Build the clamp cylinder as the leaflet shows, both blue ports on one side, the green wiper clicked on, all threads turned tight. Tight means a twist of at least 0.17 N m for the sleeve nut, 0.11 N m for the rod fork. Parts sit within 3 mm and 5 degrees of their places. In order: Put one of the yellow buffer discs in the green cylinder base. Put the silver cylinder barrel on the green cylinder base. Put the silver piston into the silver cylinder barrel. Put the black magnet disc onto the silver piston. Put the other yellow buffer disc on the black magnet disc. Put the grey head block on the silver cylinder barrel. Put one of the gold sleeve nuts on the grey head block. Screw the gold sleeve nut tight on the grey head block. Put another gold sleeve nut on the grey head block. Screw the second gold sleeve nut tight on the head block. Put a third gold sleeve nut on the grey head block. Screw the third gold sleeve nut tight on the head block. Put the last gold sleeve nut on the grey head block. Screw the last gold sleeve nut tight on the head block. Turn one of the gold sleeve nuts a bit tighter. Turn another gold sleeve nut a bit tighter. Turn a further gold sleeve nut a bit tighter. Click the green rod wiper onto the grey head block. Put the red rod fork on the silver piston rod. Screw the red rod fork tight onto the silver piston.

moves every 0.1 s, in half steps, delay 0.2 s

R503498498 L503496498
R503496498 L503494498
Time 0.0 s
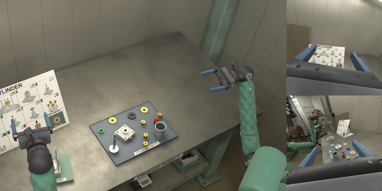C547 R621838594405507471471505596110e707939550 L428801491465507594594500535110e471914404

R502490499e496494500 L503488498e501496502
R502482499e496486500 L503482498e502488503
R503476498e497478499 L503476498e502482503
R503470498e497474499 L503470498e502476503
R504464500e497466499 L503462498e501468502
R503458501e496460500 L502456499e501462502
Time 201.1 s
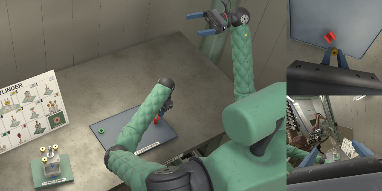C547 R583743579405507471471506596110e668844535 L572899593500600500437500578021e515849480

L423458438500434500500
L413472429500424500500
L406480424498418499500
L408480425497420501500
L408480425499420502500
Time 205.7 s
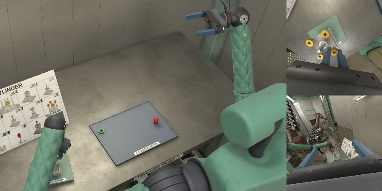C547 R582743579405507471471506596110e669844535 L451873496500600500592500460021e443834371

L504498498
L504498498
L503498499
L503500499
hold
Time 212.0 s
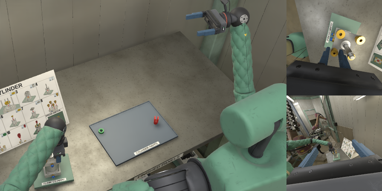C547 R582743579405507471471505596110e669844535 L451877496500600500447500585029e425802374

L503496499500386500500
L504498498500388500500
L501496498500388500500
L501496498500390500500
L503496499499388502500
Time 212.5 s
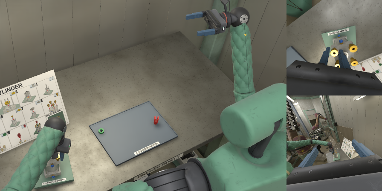C547 R582743579405507471471506596110e669844535 L451877496501600500400501495029e427807372

L504498498499386502500
L504498498500386500500e514532507
L501496498500386500500
L501496498500388500500
L503498499500386500500
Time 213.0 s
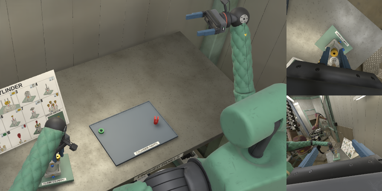C547 R582743579405507471471506596110e669844535 L451876496500600500454500411029e430814371

L503496499500388500500
L501496498500386500500
L504498498500384500500
L503496499499380502500
L503496499499388502471
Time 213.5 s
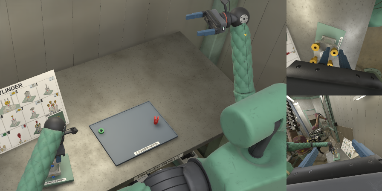C547 R582743579405507471471506596110e669844535 L451877496501600500564500423029e437826370

L504498498499424502500
hold
hold
L501496498502500501500
hold
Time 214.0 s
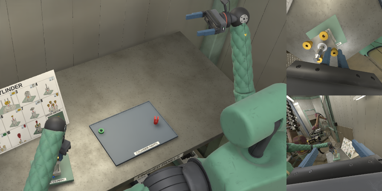C547 R582743579405507471471506596110e669844535 L451876496500600500591500459021e442834371

hold
L502496497500550500500
L502496497500600500500
L501496498499616502500
L501496498499618502500
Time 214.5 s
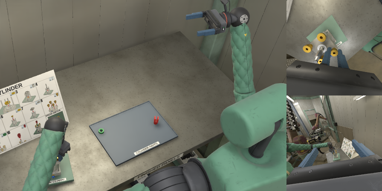C547 R582743579405507471471505596110e669844535 L451876496501600500564500423021e439829370

L501496498500620500500
L501496498500616500500
L501496498500614500500
L501496498502614501500
L501496498502616501500
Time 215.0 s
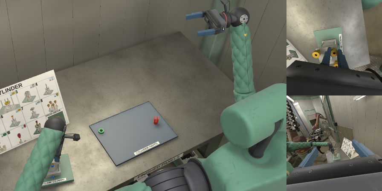C547 R582743579405507471471506596110e669844535 L451877496501600500473500404021e432817371

L501496498501614503500
L503496499499614502500
L503496499500612500500
L503496499500612500500
L503496499500610500500
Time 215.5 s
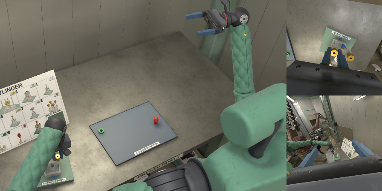C547 R582743579405507471471506596110e669844535 L451877496500600500403500477021e428809372

L503496499500612500500
L503496499500614500500
L503496499500614500500
L503496499500612500500
L503496499500612500500
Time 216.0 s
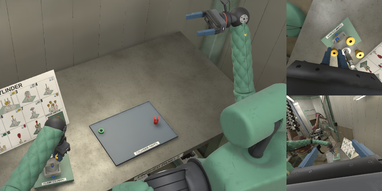C547 R582743579405507471471505596110e669844535 L451877496500600500432500573021e425803374

L504496498500612500500
L504496498500614500500
L504496498500614500500
L504496498500614500500
L504496498500614500500
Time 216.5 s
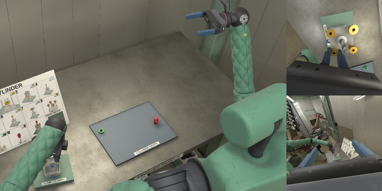C547 R582743579405507471471506596110e669844535 L451877496500600500529500596021e424799375

L504496498500612500500
L504496498500614500500
L504496498500610500510
L504496498500572500508
hold
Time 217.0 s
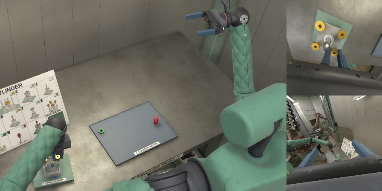C547 R582743579405507471471506596110e669844535 L451877496500600500597500524021e422795376

L501496498500504500500
L501496498
hold
hold
hold
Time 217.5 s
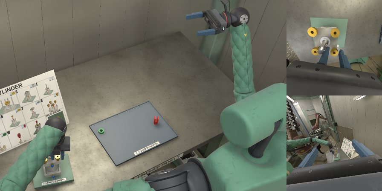C547 R582743579405507471471505596110e669844535 L451877496500600500599500511029e422795375

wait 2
L503496499500454500500
L503496499500406500500
L501498498500390500500e505518510
L501498498500388500500
L503496499500384500500
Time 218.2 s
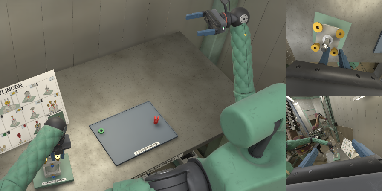C547 R582743579405507471471506596110e669844535 L451877496500600500580500560029e423796375

L504496498500388500500
L501496498500386500500
L502498497500388500500
L503496499499388502500
L503496499499388502500
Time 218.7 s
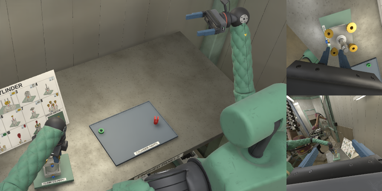C547 R582743579405507471471506596110e669844535 L451877496500600500496500600029e424800374

L503496499500388500500
L503498499500388500500
L501498498500388500500
L502498497500386500500
L503496499500388500500
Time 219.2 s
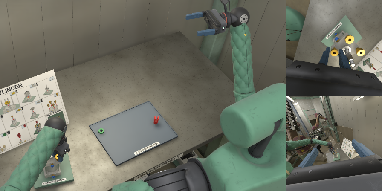C547 R582743579405507471471506596110e669844535 L451877497500600500411500546029e426805373

L503496499500388500500e511528509
L501496498500390500500
L501496498500386500500
L503498499500386500500
L504498498500386500500
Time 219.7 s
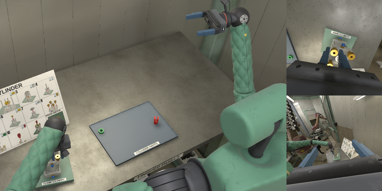C547 R582743579405507471471506596110e669844535 L451877496501600500415500447029e429810372

L504496498499390502500
L501496498499386502500
L503496499500384500500
L501496498500386500500
L503498499500384500500
